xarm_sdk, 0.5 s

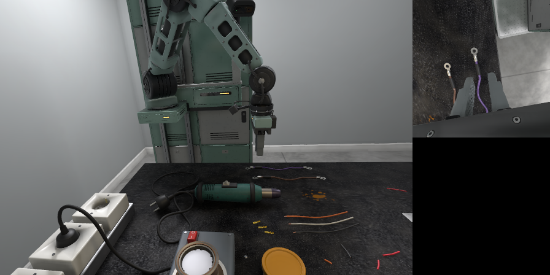R 468 275 946, 0 -4 -100, -100 -4 0, 22. Camera 1116 215 1238, -92 -16 -35, -14 99 -8
arm.set_servo_cartesian([468.4, 275.0, 945.5, 179.7, -2.0, -87.7])
arm.set_gripper_position(172)

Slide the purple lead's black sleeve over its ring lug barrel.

arm.set_servo_cartesian([472.1, 272.9, 932.1, 179.9, -2.0, -87.8])
